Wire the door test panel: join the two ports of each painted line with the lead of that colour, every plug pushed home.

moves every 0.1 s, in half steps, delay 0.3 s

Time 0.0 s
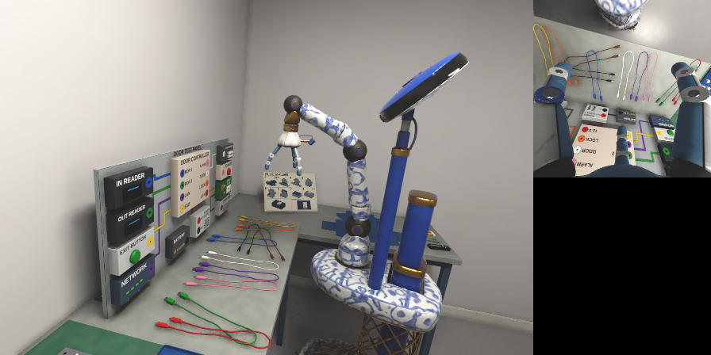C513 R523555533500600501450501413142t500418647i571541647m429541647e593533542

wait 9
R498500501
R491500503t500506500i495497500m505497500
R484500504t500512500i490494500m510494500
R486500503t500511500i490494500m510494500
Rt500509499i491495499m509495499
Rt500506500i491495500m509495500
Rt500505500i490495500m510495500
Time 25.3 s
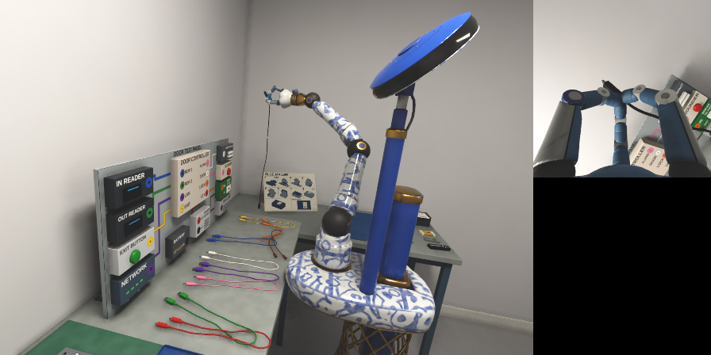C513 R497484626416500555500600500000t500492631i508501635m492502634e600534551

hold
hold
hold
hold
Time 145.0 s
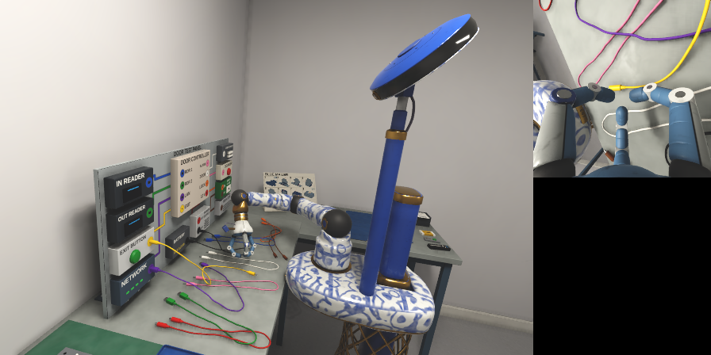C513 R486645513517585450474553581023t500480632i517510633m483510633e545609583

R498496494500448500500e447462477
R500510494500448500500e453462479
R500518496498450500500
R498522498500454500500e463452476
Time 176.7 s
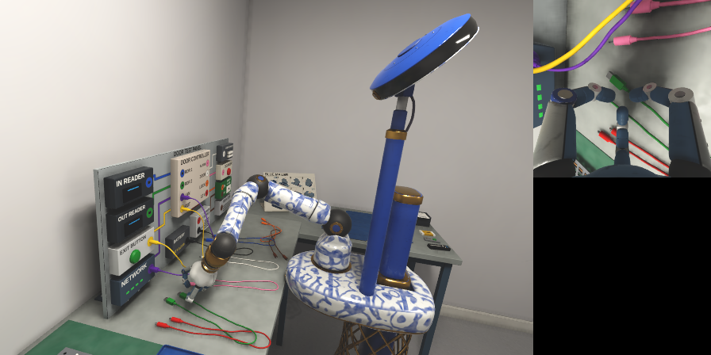C513 R443654461454585526574553459023t500481633i517510633m483510633e494573518

R498514502
R500506500
hold
hold
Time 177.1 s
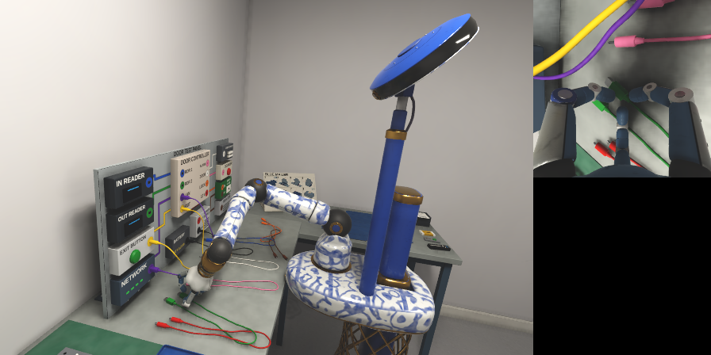C513 R441658462453585525575553460023t500481633i517510633m483510633e493577519

R500500500
R500502500
R500502500500502500500
R500502500
R500502500
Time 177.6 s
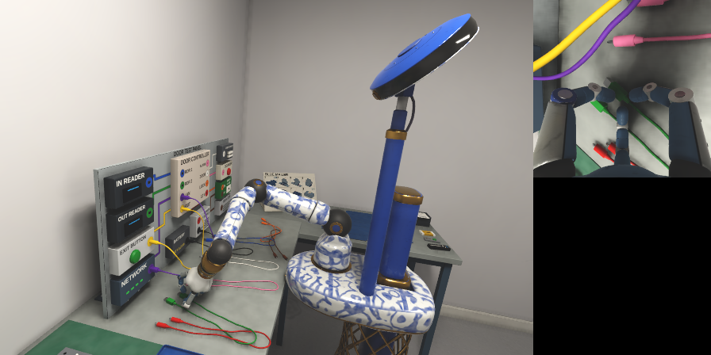C513 R441659462453585525575553460023t500481633i517510633m483510633e493577519

R500504500
hold
hold
hold
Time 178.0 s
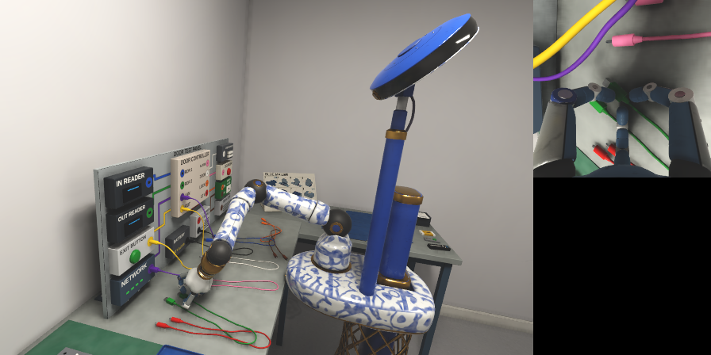C513 R441660462453585526574553459023t500481633i517510633m483510633e493578518

R502504500
R502506500498498500500t500503500i497499500m502498500
R502504502t500505500i495498500m504498500
Ri495498500m504498500
Rt500499500i496498500m505498500
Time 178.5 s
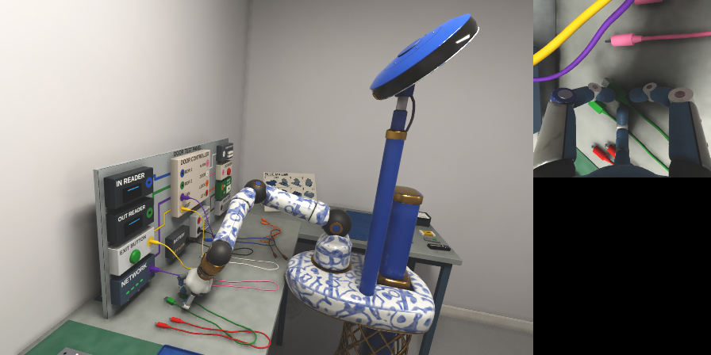C513 R441660462453585525574553459022t500481633i517509633m484509632e493578519

Ri496497500m504498500
Ri496498500m504498500
R500502500i496498500m504498500
Ri495498500m501500500
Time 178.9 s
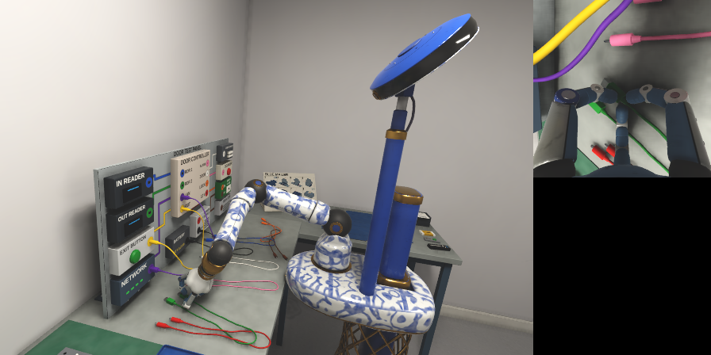C513 R441660462453585524574553460014t500484633i512507633m487507633e493578519

Rt500503499i496498497m504498497
Rt500505498i495497496m505497496
Rm506497496
R500496500
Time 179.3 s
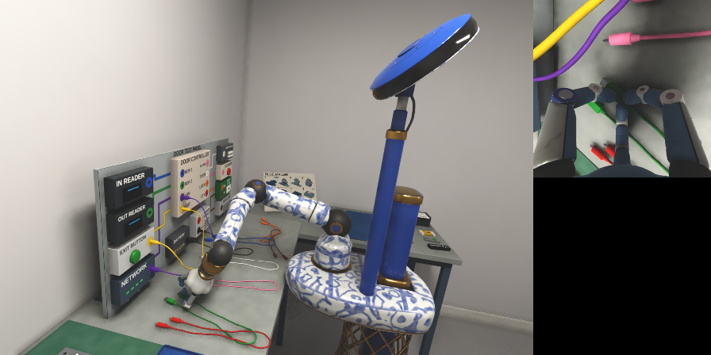C513 R441660462453585524575553460010t500482633i509505634m490505633e493578519

R500490500
R500484500i494498496
R500480500t500503499i493497496m506497496
R500476500i492497495m507497495
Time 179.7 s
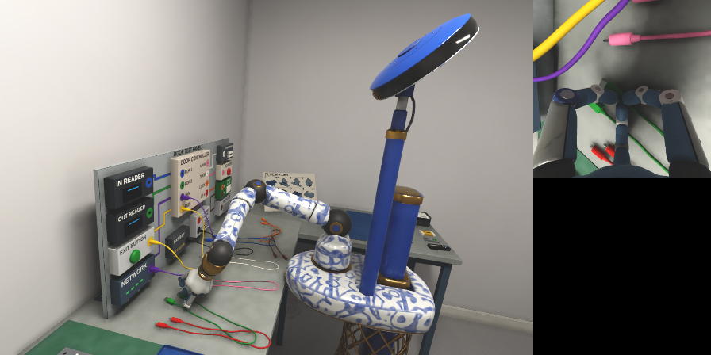C513 R441660462453585525575553460007t500485631i509504632m491504632e493577519

R498470500t500503499m508496495
R500472500t500504499i491496494m509496494
R500476500i490496493m510495493
R500486500t500504498i489495492m511495492
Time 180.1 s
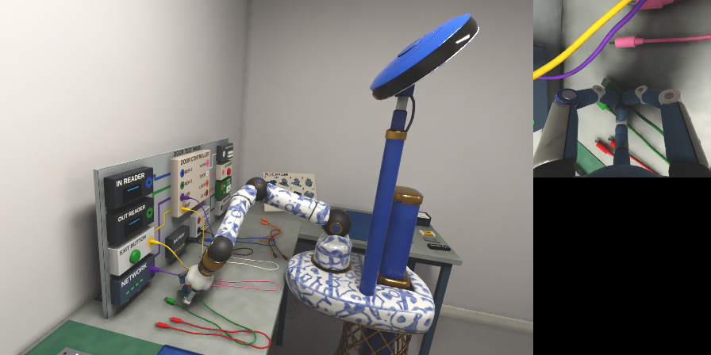C513 R441655462453585525575553460005t500487630i508503633m491504632e494574520

Rt500503499i488496492m512495492
Rt500503499i487496491m513495491
Rt500504499i486495491
R500498502t500505498i485495489m515495489
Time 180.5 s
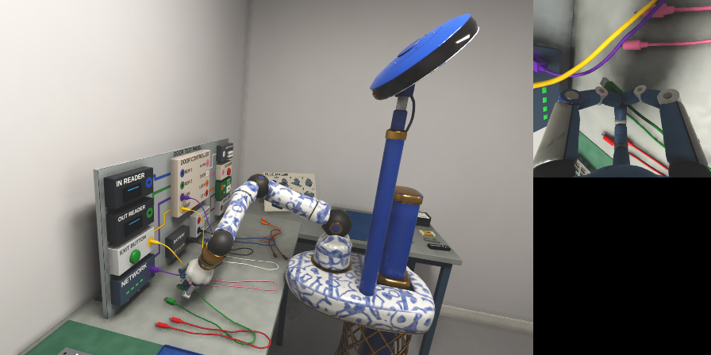C513 R441651462453585524575553460002t500490629i508502633m491502632e495572520

R500490500i485494488m515494488
R502478500t500506497i484494488m517494488
R508462498i483493487m517493487e506484504
R516446495500498500500t500507496i482493486m518493486e512472507
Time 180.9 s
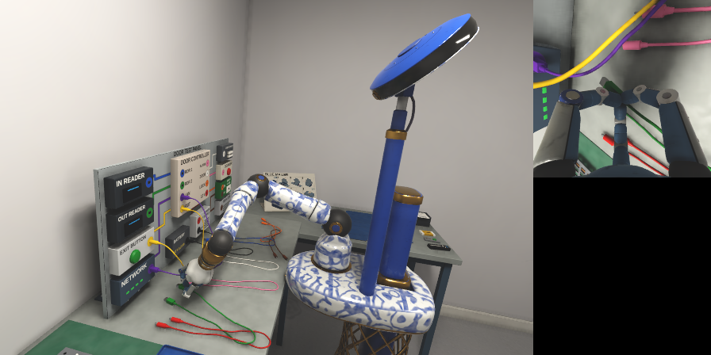C513 R441651462453585525575553460001t500491629i508502633m491502633e495572520

R526432491502492502500t500508495i481492484m519492484e519460509
R535420488504486506500e525450511
R545412483504482508500t500509495i480492483m520491483e533442512
R553406483505480510500t500509494i479491482m521491482e539438512
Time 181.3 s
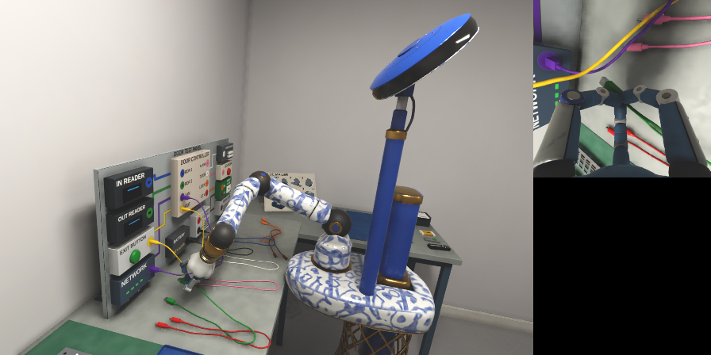C513 R443642461452585524575553461001t500491630i508501634m492502634e498566521

R557402481505480510500e541440514
R557402481503480510500t500510493i478490480m522490480e543444514
R557402481502480508500t500511492i477490479m523490479e545448514
R557400481502478508500e545452516
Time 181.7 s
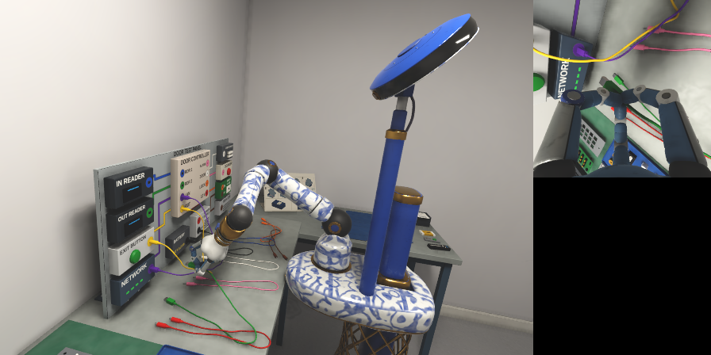C513 R454622458444580519576560473001t500492630i508502634m492502634e506553524

R553398481503478510500t500512491i476489477m524489477e543458516
R551398483501480510500e541466516
R547396485501480510500i475489476m525489476e537472518
R543394486501480510500e533478516
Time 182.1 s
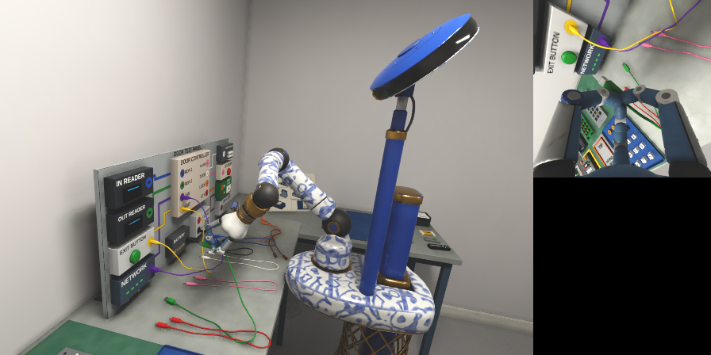C513 R466601454435575511574566487001t500492630i508502634m492502634e515542527

R539392488501480510500e529482514
R535392488501478510500e523488515
R532390490499478510500e519490511
R528388490499480512500e516490507
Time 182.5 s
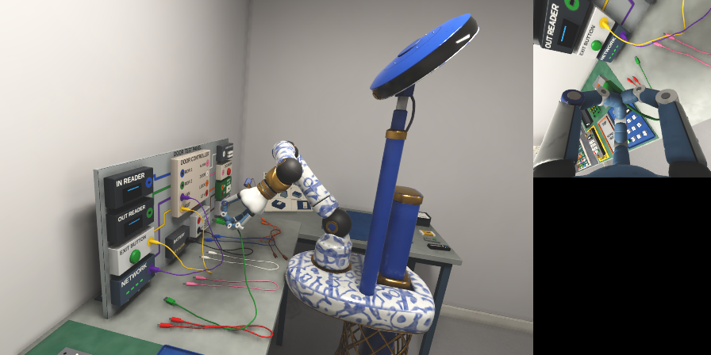C513 R476578450429570501570571498000t500492630i508501634m492502634e523537531

R522388493499480512500
R518386495499480510500
R514386497497478510500
R512386497497478512500
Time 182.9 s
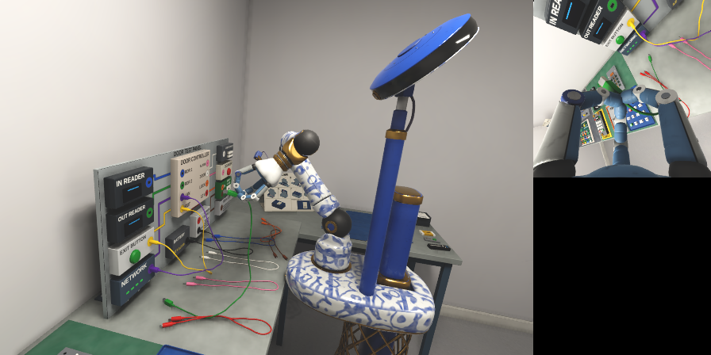C513 R483554448424564489564577509000t500492630i508501634m492502634e526535533

R508384500497480512500
R504384500495480512500
R502384500495480512500
R498384502495480510500
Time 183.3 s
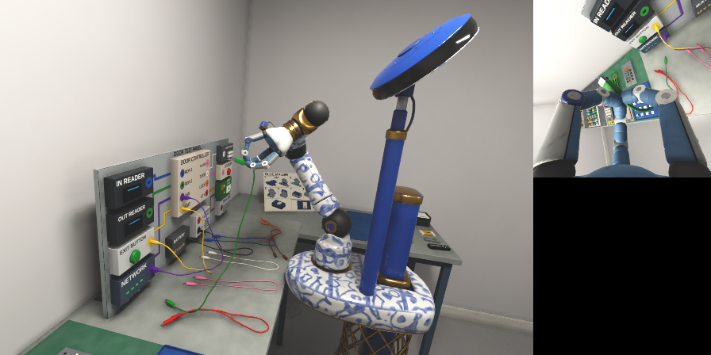C513 R486530446422558476556581517000t500492630i508501634m492502634e529533532

R498386502496486508500
R498390502496494506500e548462453
R498404500e551462447
R498422500e541470446
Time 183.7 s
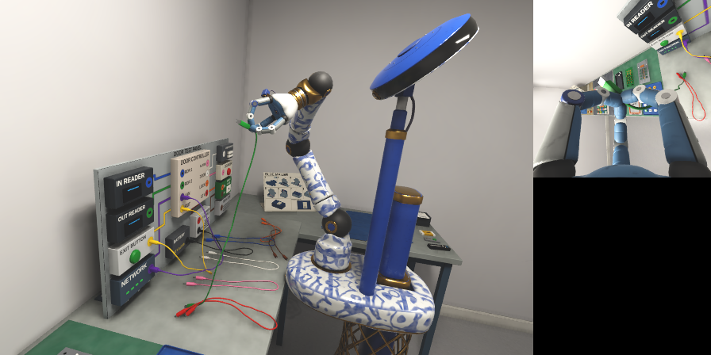C513 R487505446423553463547585523000t500492630i508501634m492502634e533528526

R496448500498500502500e528480456
R496468500
R498484502
hold
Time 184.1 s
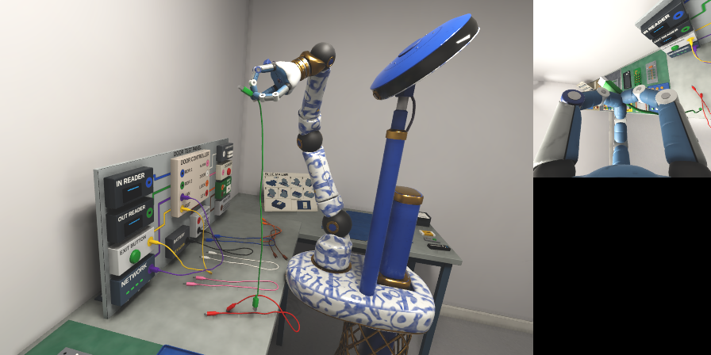C513 R488488446423551461546586523000t500492630i508501634m492502634e541522517

hold
hold
hold
hold
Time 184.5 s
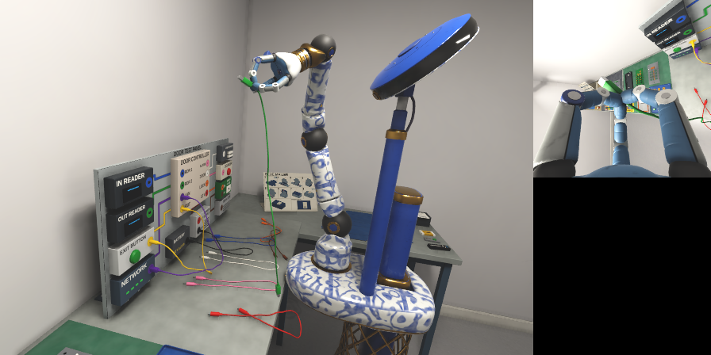C513 R487484446423551461545586523000t500492630i508501634m492502634e543521513

hold
hold
hold
hold
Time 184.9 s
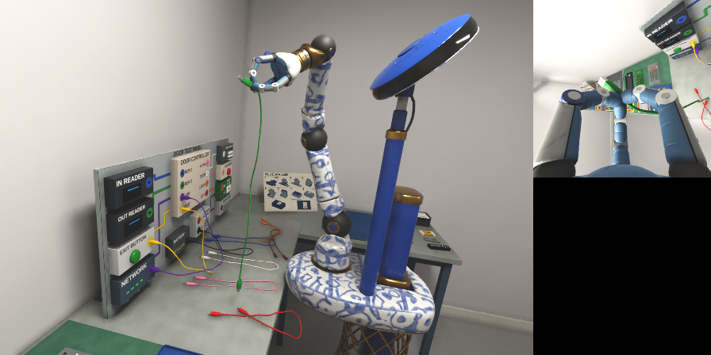C513 R487484446423550461545586522000t500492630i508501634m492502634e543521513

hold
hold
hold
hold
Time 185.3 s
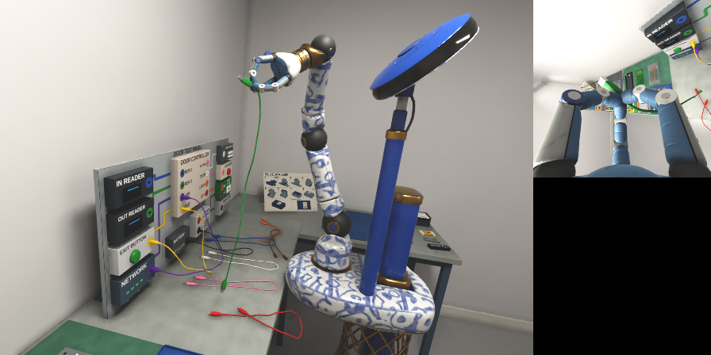C513 R487484446423550461545586522000t500492630i508501634m492502634e543521513

hold
hold
hold
hold
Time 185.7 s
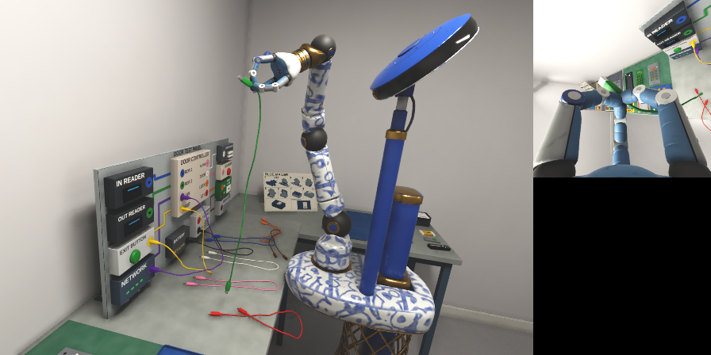C513 R487484446423550461545586522000t500492630i508501634m492502634e543521513

hold
hold
hold
hold
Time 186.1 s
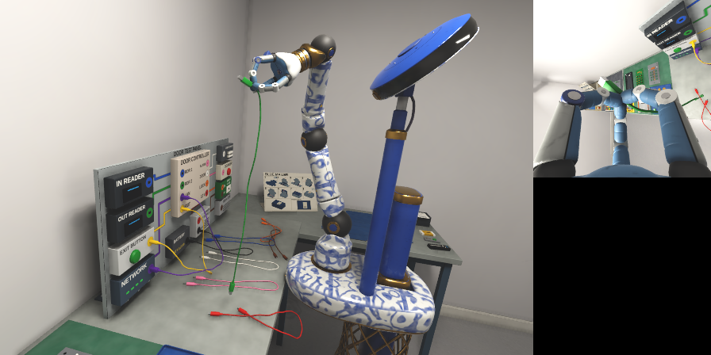C513 R487484446423550461545586522000t500492630i508501634m492502634e543521513

hold
hold
hold
hold
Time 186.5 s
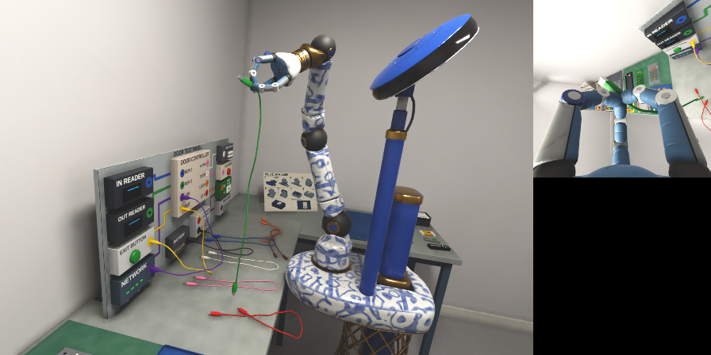C513 R487484446423550461545586522000t500492630i508501634m492502634e543521513

hold
hold
hold
hold
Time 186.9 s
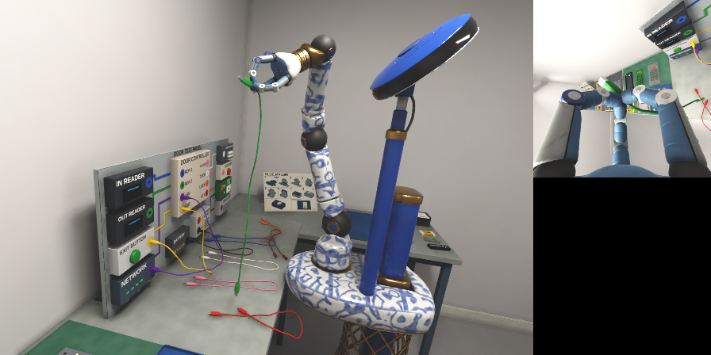C513 R487484446423550461545586522000t500492630i508501634m492502634e543521513

hold
hold
hold
hold
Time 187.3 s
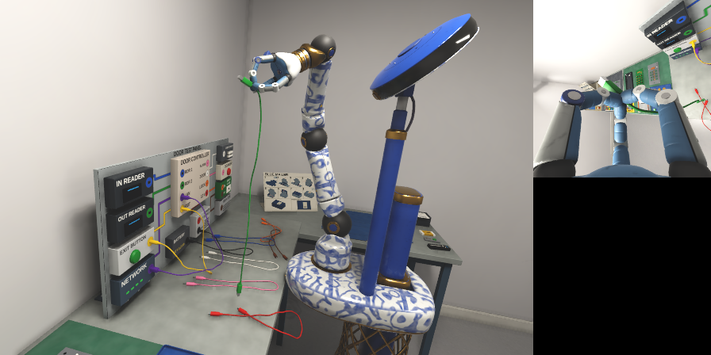C513 R487484446423550461545586522000t500492630i508501634m492502634e543521513

hold
hold
hold
hold
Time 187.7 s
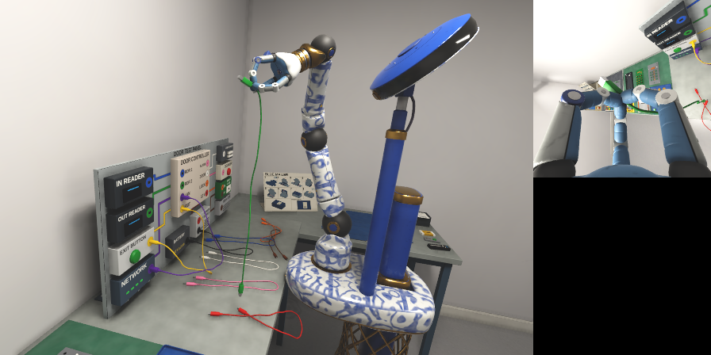C513 R487484446423550461545586522000t500492630i508501634m492502634e543521513

hold
hold
hold
hold
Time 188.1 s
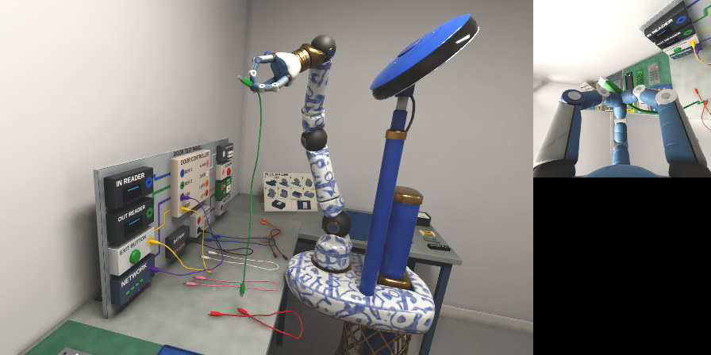C513 R487484446423550461545586522000t500492630i508501634m492502634e543521513

hold
hold
hold
hold
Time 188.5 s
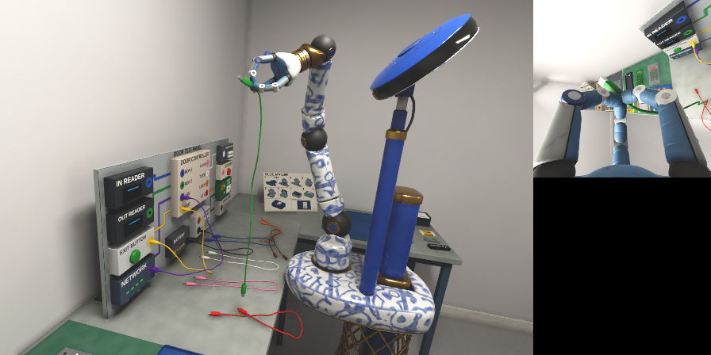C513 R487484446423550461545586522000t500492630i508501634m492502634e543521513

hold
hold
hold
hold
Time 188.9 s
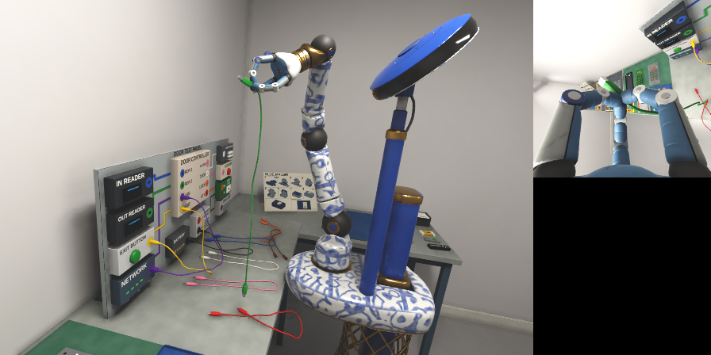C513 R487484446423550461545586522000t500492630i508501634m492502634e543521513

hold
hold
hold
hold
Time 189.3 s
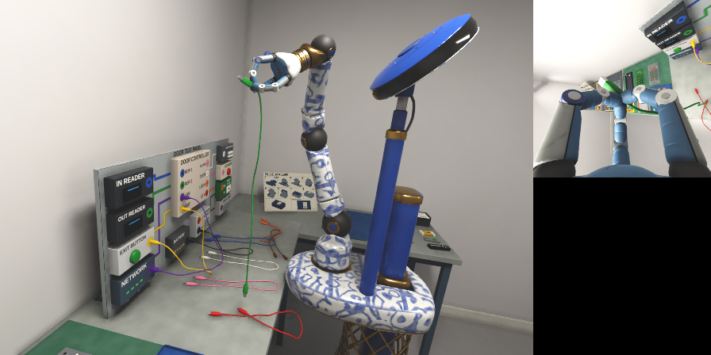C513 R487484446423550461545586522000t500492630i508501634m492502634e543521513

hold
hold
hold
hold
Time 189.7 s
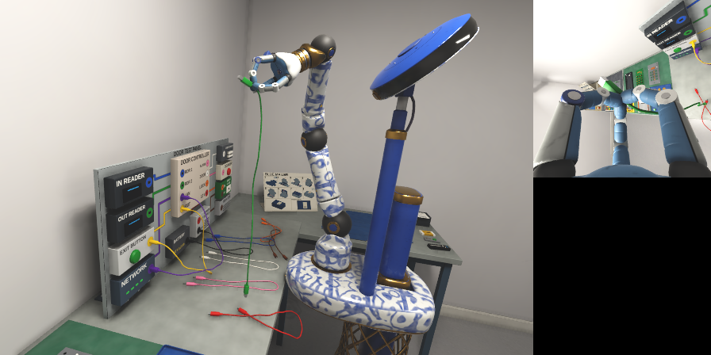C513 R487484446423550461545586522000t500492630i508501634m492502634e543521513

hold
hold
hold
hold
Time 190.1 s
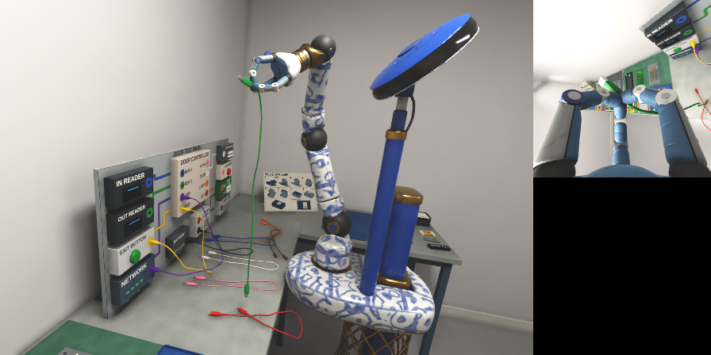C513 R487484446423550461545586522000t500492630i508501634m492502634e543521513

R492500500500500502500
R480502499498500506500
R460506500495500512500
R440510503491500519500
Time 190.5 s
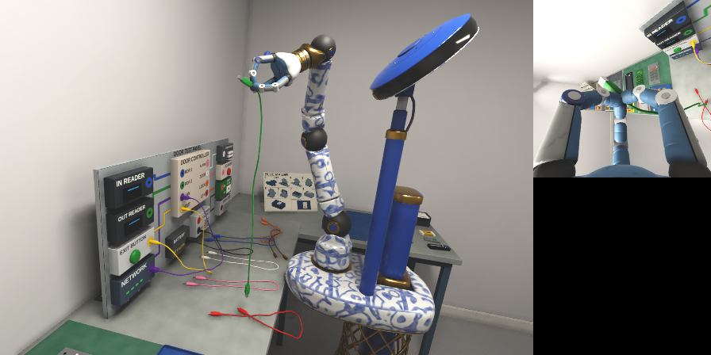C513 R487484446423550461545586522000t500492630i508501634m492502634e543521513

R420512504487500523500
R406514503486500529500
R396514502484500531500
R394512504484500531500
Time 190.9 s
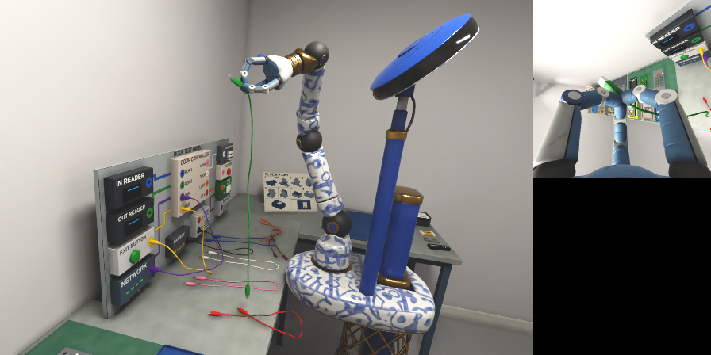C513 R477485446418540459536592518000t500492630i508501634m492502634e536526521

R396510504484498531500
R400510503486498531500
R406510503486500531500
R414510501486500529500e457542512
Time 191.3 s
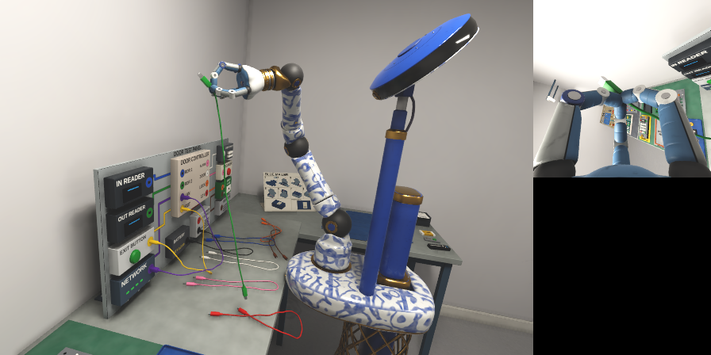C513 R457487446412519456517598509000t500492630i508501634m492502634e528532529

R420512500487500525500e456544504
R424516500489500523500e458542498
R440522497489502523500e460544500
R462528492491500521500
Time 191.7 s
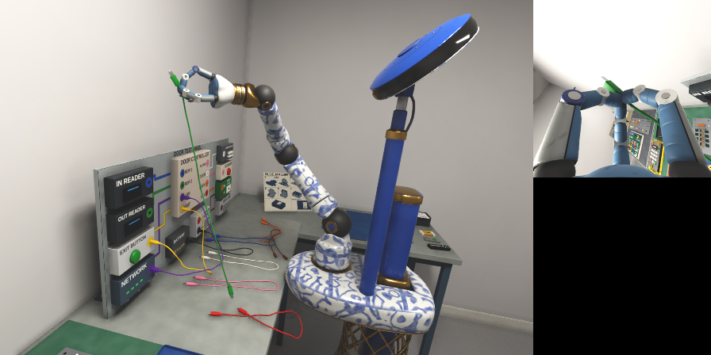C513 R435488446411493455494600497000t500492630i508501634m492502634e517543533

R499530488493500514500
R535528488494500508500
R553524487
R553524487
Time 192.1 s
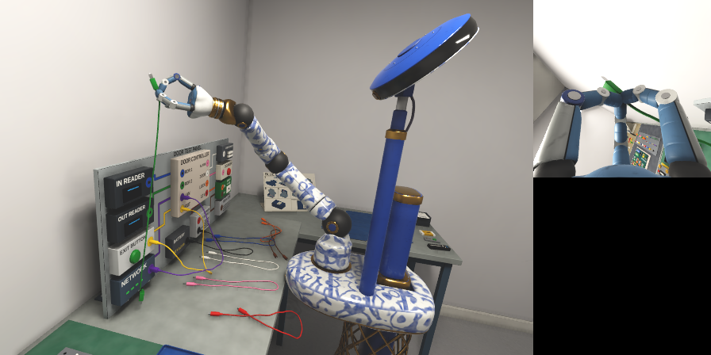C513 R424493445413477456479597490000t500492630i508501634m492502634e510552534

R555528487
R559528487
R565530484
R567532482
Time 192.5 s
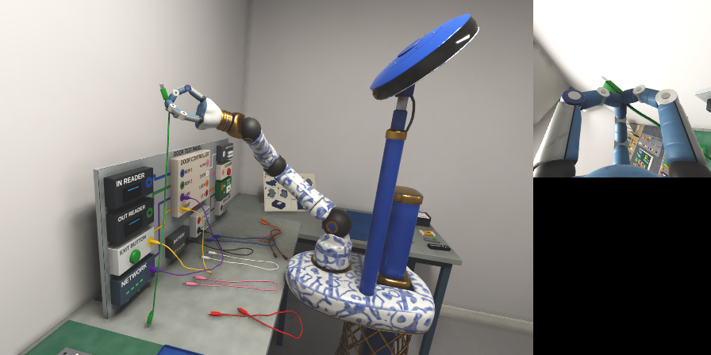C513 R435498443414473456476596488000t500492630i508501634m492502634e511554539

R571534482e504500508
R575536482502500498500e504496502
R581538480504504494500
R587538477505508488500
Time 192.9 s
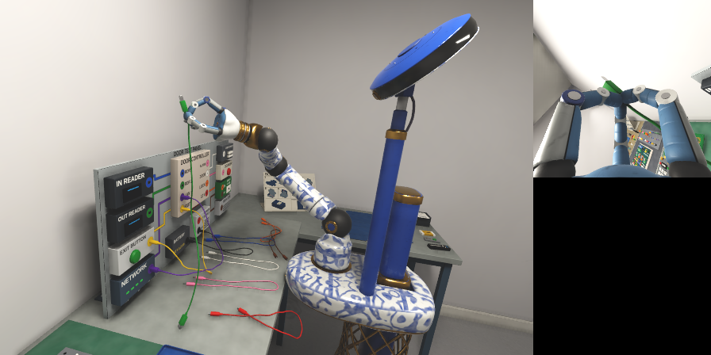C513 R449506439414473456476596488000t500492630i508501634m492502634e512554541

R593540475509512481500
R597544475511516475500
R603550472510518471500
R603560474510520469500
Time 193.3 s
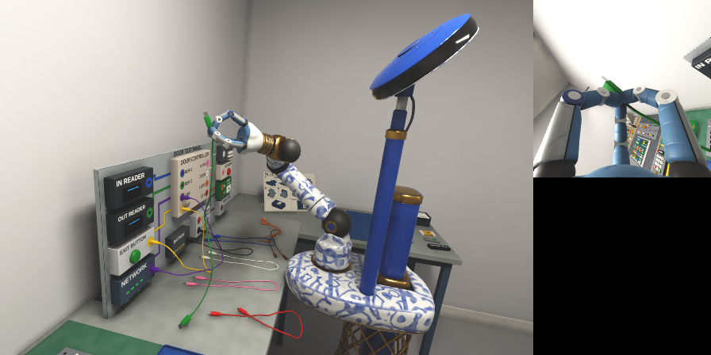C513 R467514435411479459481598491000t500492630i508501634m492502634e516547538

R577582488512522469500
R544600504510520469500
R501606524508520467500e521482487
R466602540506520468500e513494509
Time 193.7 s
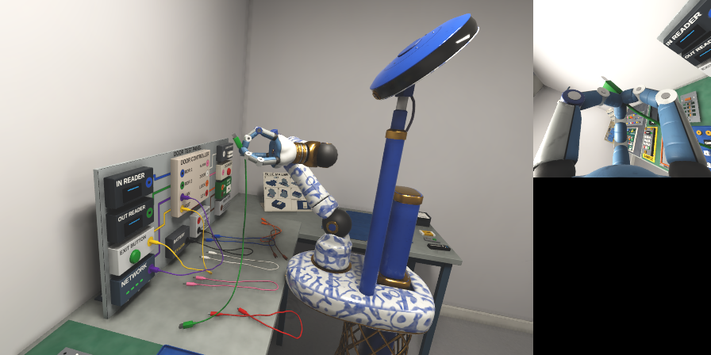C513 R488528431404500470500600500000t500492630i508501634m492502634e523535525

R443594549504520468500e487514519
R427588552504520466500e471528522
R419580553504520466500e469534524
R417572553502520468500e471536524
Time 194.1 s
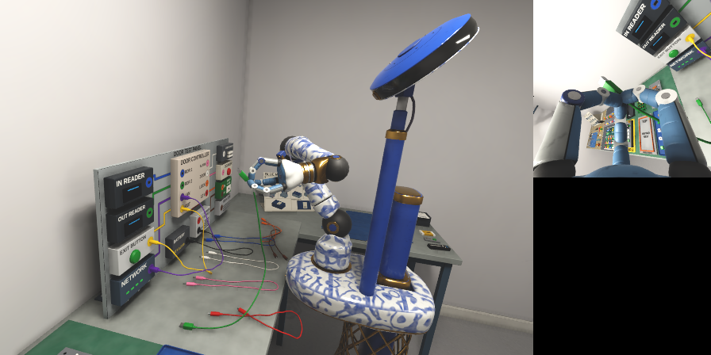C513 R486551437404522485522597503000t500492630i508501634m492502634e524534526

R411568553500520470500e471538522
R407564551498520470500e469540518
R403560549498520470500e469540512
R401556550496518470500e466540506
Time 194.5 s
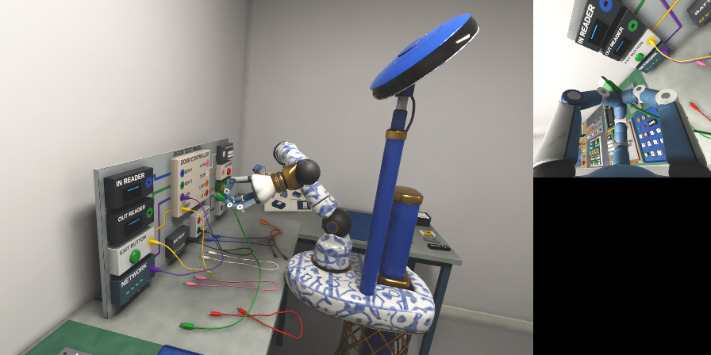C513 R468568449411545500545589500000t500492630i508501634m492502634e517542531

R394552546496518470500e464542496
R392546542494518472500e463540484
R398534534495516478500e467536476
R409522527497510486500e471530474
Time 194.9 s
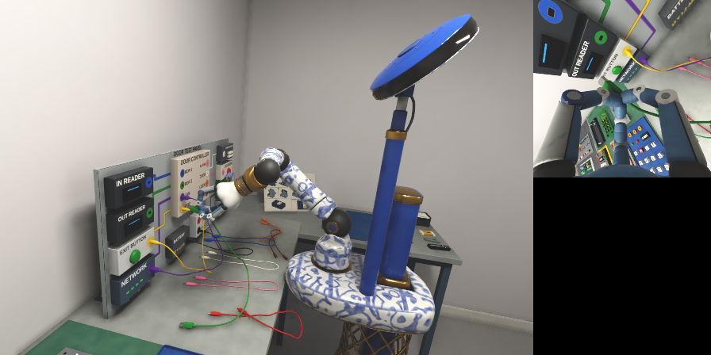C513 R447582460425565511564576490000t500492630i508501634m492502634e510551532

R435510518498504494500
R460502508
R482496503
hold
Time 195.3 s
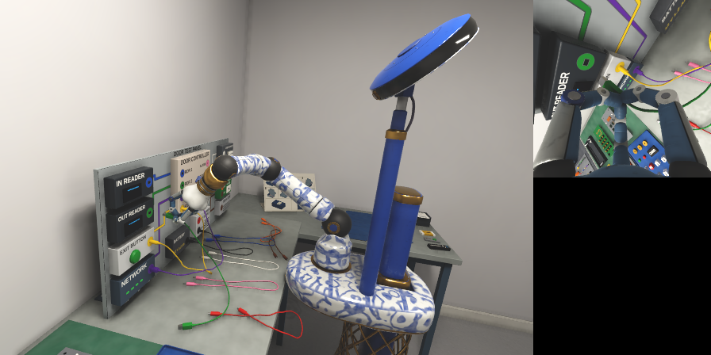C513 R426589467438576517574565481000t500492630i508501634m492502634e503558527

hold
hold
hold
hold
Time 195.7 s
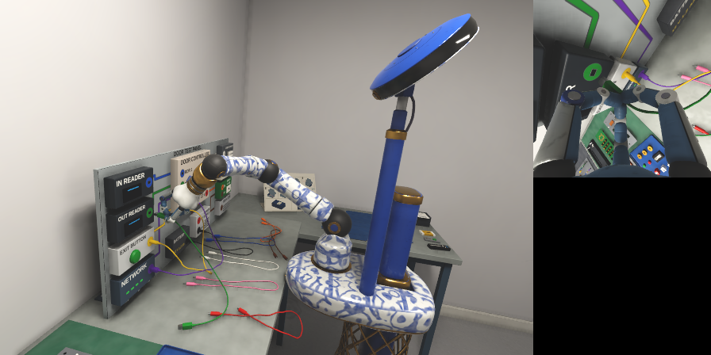C513 R423589468437576516574565481000t500492630i508501634m492502634e503558526

hold
hold
hold
hold
